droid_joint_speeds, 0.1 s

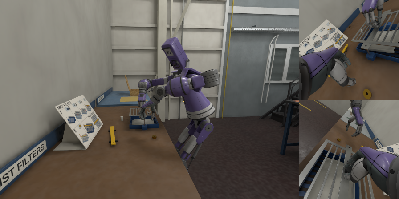R joints 103 30 -86 111 79 -54 5, 421 64 130, -1 2 -100, 22 97 1, 16, tips 15 30 124, 24 61 126, 6 62 125, -10 44 56. L joints 48 101 -39 125 90 -36 -1, 403 328 137, 0 0 -100, -87 50 0, 46, tips 15 -16 124, 21 -77 125, 4 -77 126, -13 -78 122. Torso joints 447. Base. Camera 483 1318 465, -9 -98 -19, -100 9 0

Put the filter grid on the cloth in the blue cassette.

[-0.03, 0.00, -0.02, -0.01, -0.03, 0.02, -0.01, 0.99, 0.000, 0.000, 0.000, 0.000, 0.000, 0.000, 0.000, 0.000, 0.000, 0.000, 0.000, 0.000, 0.00, 0.00, 0.00, 0.00, 0.00, 0.00, 0.00, 0.52, 0.000, 0.000, 0.000, 0.000, 0.000, 0.000, 0.000, 0.000, 0.000, 0.000, 0.000, 0.000, 0.000, 0.000, 0.000, 0.00]
